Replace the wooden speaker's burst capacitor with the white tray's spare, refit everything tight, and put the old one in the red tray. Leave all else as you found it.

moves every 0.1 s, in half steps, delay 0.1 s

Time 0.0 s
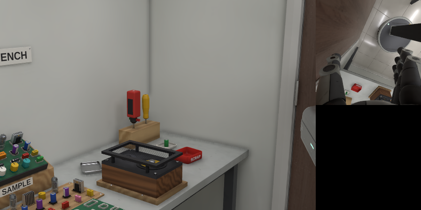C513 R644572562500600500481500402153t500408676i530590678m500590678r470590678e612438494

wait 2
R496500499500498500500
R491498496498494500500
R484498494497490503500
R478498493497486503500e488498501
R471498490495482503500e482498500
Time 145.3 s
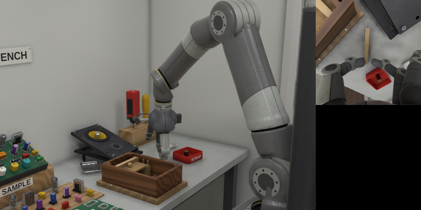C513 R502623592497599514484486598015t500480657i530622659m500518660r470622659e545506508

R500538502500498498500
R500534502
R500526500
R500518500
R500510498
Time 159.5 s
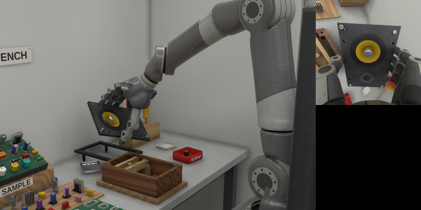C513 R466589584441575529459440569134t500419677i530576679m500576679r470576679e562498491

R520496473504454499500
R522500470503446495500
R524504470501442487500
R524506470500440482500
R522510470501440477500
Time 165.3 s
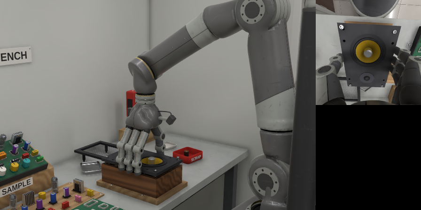C513 R489610548500600500441500419134t500419677i530576679m500576679r470576679e558499491

hold
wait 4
R500498500
hold
hold
hold
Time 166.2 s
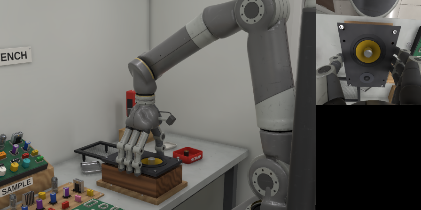C513 R489611548500600500441500419134t500419677i530576679m500576679r470576679e558499491

R502498500
hold
hold
hold
hold
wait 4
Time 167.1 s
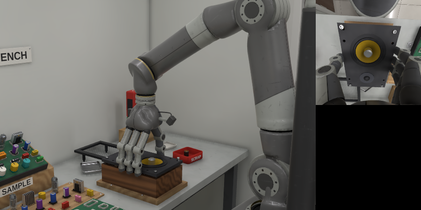C513 R490611548500600500441500419134t500419677i530576679m500576679r470576679e558499491

hold
R500498500
hold
hold
hold
R500498500
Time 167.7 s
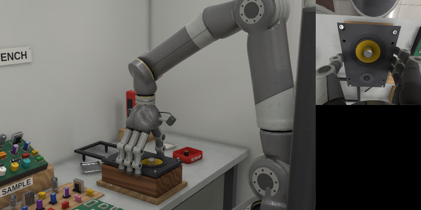C513 R490611548500600500442500419134t500419677i530576679m500576679r470576679e558499491

hold
hold
hold
hold
hold
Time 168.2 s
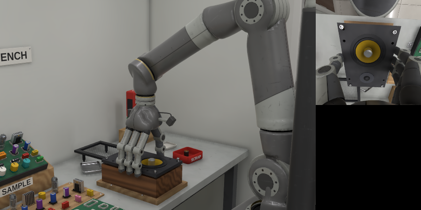C513 R490611548500600500441500419134t500419677i530576679m500576679r470576679e558499491

hold
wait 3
R500494500500500498500
hold
R500494500500500498500
hold
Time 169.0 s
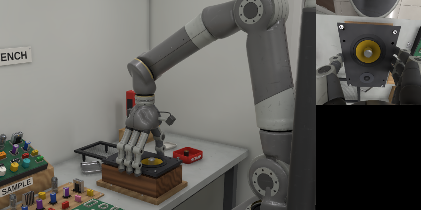C513 R490611548501600500441500419134t500419677i530576679m500576679r470576679e557499491

R500496500500500498500
hold
hold
R500496500
Rt500544502
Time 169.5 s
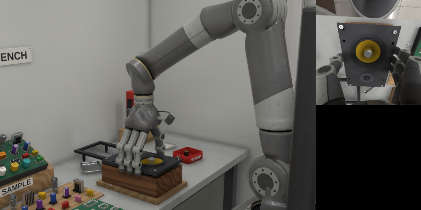C513 R490611548502600499441500419134t500419677i530576679m500576679r470576679e557499492

hold
hold
hold
hold
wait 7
R500496498500500502500
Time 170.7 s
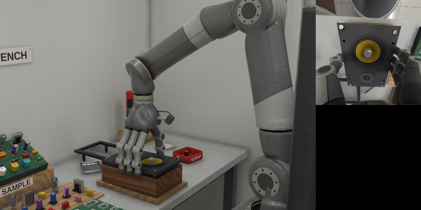C513 R489611548502600499441500419134t500419677i530575679m500576679r470576679e557499492

hold
hold
hold
R502498500
R502498500502500501500
hold
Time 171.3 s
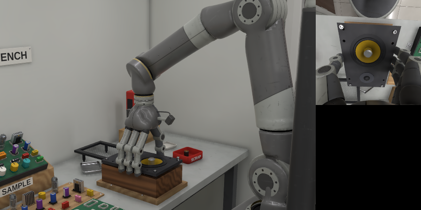C513 R490611548502600499441500419134t500419677i530575679m500576679r470576679e557499492

Rt500543502m500476502r500476502
hold
R500496500
R500496500500500502500
hold
hold
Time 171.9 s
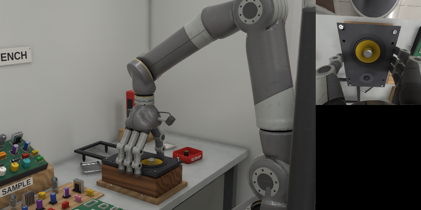C513 R489611548501600499441500419134t500419677i530575679m500575679r470575679e557499492

hold
hold
Rt500542503i500476503m500477502r500477503
hold
hold
hold
Rt500544502i500475503m500476502r500476502
R500498500502500501500
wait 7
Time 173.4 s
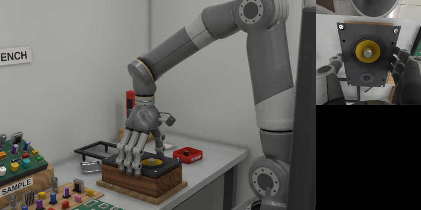C513 R489611548500600500441500419134t500419677i530575679m500575679r470575679e558499491

hold
hold
hold
hold
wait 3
R500494500500500498500
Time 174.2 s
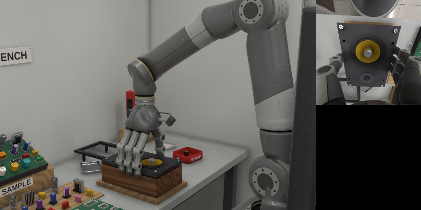C513 R489612548500600500441500419134t500419677i530575679m500575679r470575679e558499491

hold
R500494500
R500494500500500500500
hold
hold
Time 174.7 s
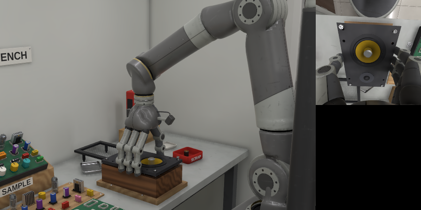C513 R489611548502600499441500419134t500419677i530575679m500575679r470575679e557499492

hold
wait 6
R502496500
hold
R502496500500498500500
hold
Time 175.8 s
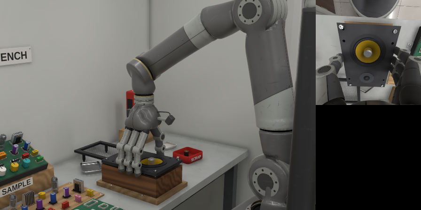C513 R489611548502600499442500419134t500419677i530575679m500575679r470575679e557499492

hold
R500496500
hold
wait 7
R498496500
hold
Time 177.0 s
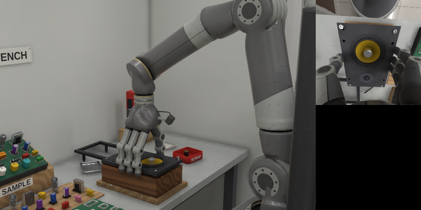C513 R489611548502600499442500419134t500419677i530575679m500575679r470575679e557499492

R500496500
hold
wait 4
R500498500
hold
hold
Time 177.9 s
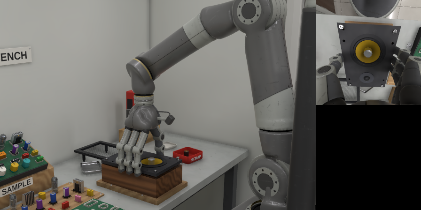C513 R489611548502600499442500419134t500419677i530575679m500575679r470575679e557499492

hold
hold
R500498500
hold
hold
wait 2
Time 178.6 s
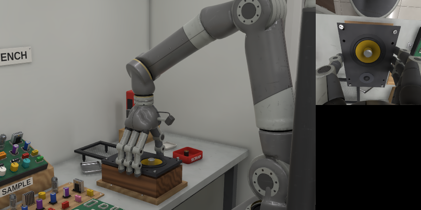C513 R489611548502600499442500419134t500419677i530575679m500575679r470575679e557499492

hold
hold
hold
hold
hold
hold
R502498500
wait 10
R500498500502500501500
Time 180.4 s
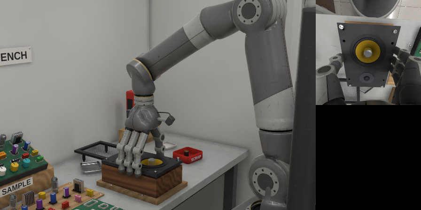C513 R489612548502600499442500418134t500419677i530575679m500575679r470575679e557499492

R500500500503502503500
hold
R500498500
hold
R502500500
R502500500
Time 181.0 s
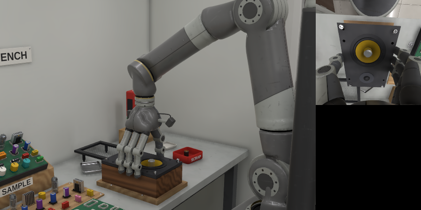C513 R489612548500600500441500419134t500419677i530575679m500575679r470575679e557499492

R500500500
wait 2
R500502500t500522504i500487502m500488502r500488502
Rt500501500i500500501m500500501r500500501
Rt500499500i500502500m500502500r500502500
Rt500498500i500503500m500503500r500503500
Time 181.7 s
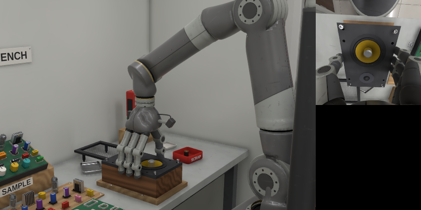C513 R489613548500600500441500419137t500417676i530577679m500577679r470577679e557499492

Rt500497500i500503500m500503500r500503500
Rt500493500i500508500m500508500r500508500
Ri500508500m500508500
Rt500496500r500506500
Rr500502499
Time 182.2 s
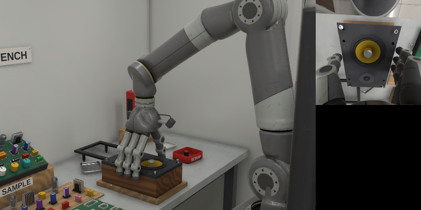C513 R489613548500600500441500419153t500409676i530587679m500587678r470587679e557499492

Rt500501500
R500488500
R500468500r500501500
R510458500500494500500r500501500
R525462500500484500500
R547472499500468500500
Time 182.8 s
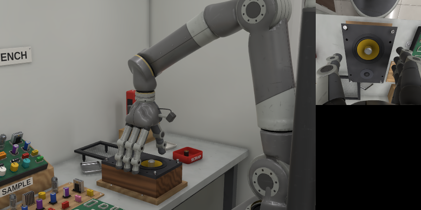C513 R491606548500600500444500417153t500411676i530587679m500587679r470588678e561498488

R572478499500452500500
R584482500500446500500
R584484500500446498500
R566488499500456498500
R537494499500474498500
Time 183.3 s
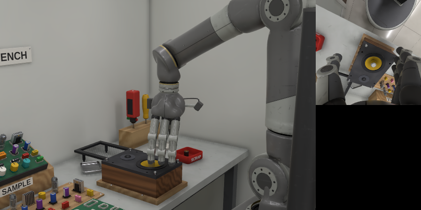C513 R511601548499600501486500401153t500410676i530587679m500587679r470588678e572497477

R516498500500490498500
R507498502500496498500
hold
hold
R500500500
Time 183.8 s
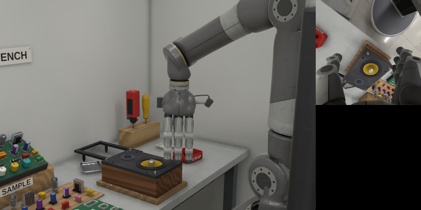C513 R514600548500600500495500400153t500410676i530587679m500587679r470588678e573497476

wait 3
Ri500503499m500501500r500502499
Rt500499500i500513495r500512495
Rt500498500i500517492m500502500r500519491
Rt500497500i500523488m500502500r500525487
Ri500526483m500502500r500524485
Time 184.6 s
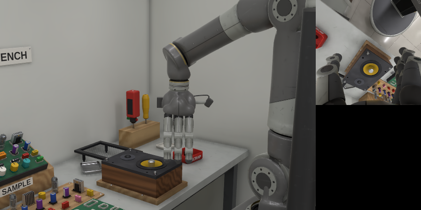C513 R514600548500600500495500400153t500409676i530600673m500589678r470601672e573497476

Rr500519487
Ri500513490r500512491
hold
hold
Rt500499497m500499499
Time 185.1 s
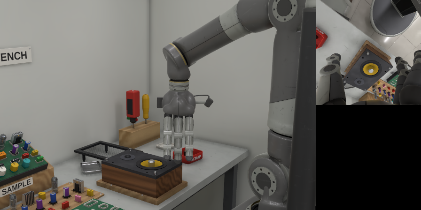C513 R514600548500600500495500400153t500407676i530624657m500591678r470625657e573497476

Rt500503500m500484505
Rt500527509m500475507
Rt500533509m500475506
Rt500530508m500475504
Rt500519503m500474502
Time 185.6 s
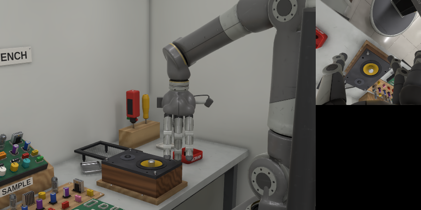C513 R514600548500600500495500400106t500434683i530624657m500563685r470625657e573497476

Rt500513501m500474501
Rt500511500m500475499
Rt500511499m500481498
Rt500513497m500487497
Rt500514496m500491496
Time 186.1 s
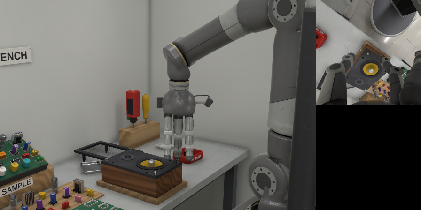C513 R514600548500600500495500400056t500451684i530624657m500530684r470625657e573497476

Rt500514495m500493496
R500502500t500491495m500509493
R500504500500500498500t500488495m500510479
R500506500499500496500t500495490
R498506500499500496500t500507486m500504486
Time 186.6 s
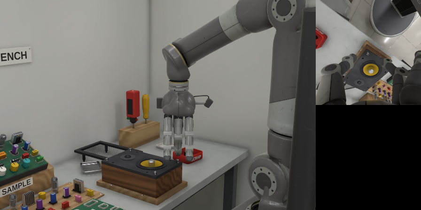C513 R514601548501600500495500400057t500451676i530624657m500531665r470625657e573497477

R498506500501500496500t500512482m500495495
R500506500501500496500t500511486m500491499
R500506498499500496500t500508491m500487499
R498506500499500496500t500505496m500489499
R498506500499500496500t500504499m500494499
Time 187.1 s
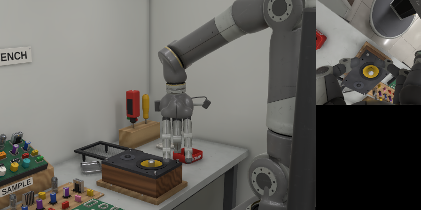C513 R514603548505600500495500400031t500467657i530624657m500521660r470625657e571497479

R500506500499500496500t500504501m500496500
R500504500501500496500t500505501
R500504500501500496500t500508501
R500506498499500496500t500506500
R500506500499500496500t500505500
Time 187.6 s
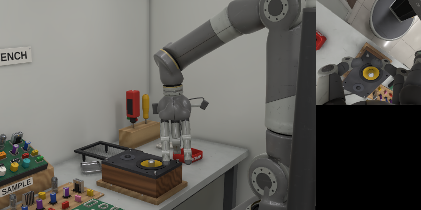C513 R514604548509600499495500400020t500475658i530624657m500517660r470625657e569497481

R498506500499500496500t500505500
R498506500501500496500
R500506500501500496500t500501499m500496499r500499501
R500504500499500496500t500506496i500495504m500488494r500495504
R498504500499500496500t500502499i500500501m500497499r500499501
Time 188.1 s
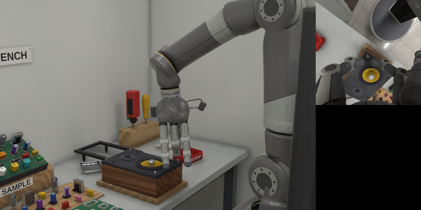C513 R514606548513599499495500400011t500479657i530624658m500514659r470624658e567497483

R498506500499500496500t500501501i500501499m500503502r500501499
R500506500501500496500m500507503
R500504500501500496500m500505502
R500504498499500496500
R500504500
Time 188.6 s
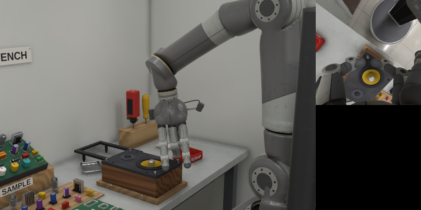C513 R514607548517599499495500400013t500481658i530624657m500517660r470625657e565498485

hold
hold
hold
Rt500498500m500502500
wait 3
R500504500
R502512500
R502518500
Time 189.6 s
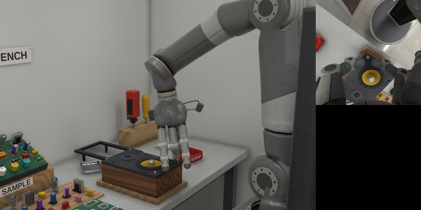C513 R514608548517599499495500400017t500479658i530625657m500519660r470625657e565498485

R502518500
R502514500
R504514499
R502510501
hold
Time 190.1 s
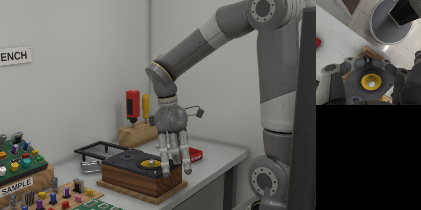C513 R515612548517598499495500400017t500479658i530625657m500519660r470625657e564498486

R500500500
hold
hold
R500502500
R500504502
hold
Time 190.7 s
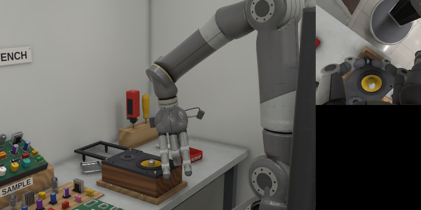C513 R515613548517599499495500400017t500479657i530625657m500519660r470625657e564498487

hold
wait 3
Rt500505500m500495500
hold
hold
Rt500504500m500495500
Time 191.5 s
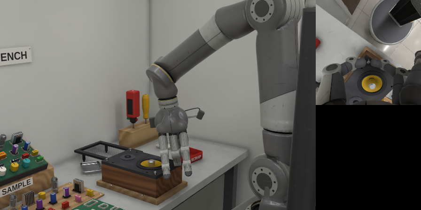C513 R515613548517599499495500400008t500483657i530625657m500515660r470625657e563498487

Rt500498500
Rt500499500i500500501m500499500
Rt500501499i500496504m500497498r500495504
Ri500493506m500497498r500493506
Rt500503499i500493506m500496498r500493506
Ri500492506r500492506
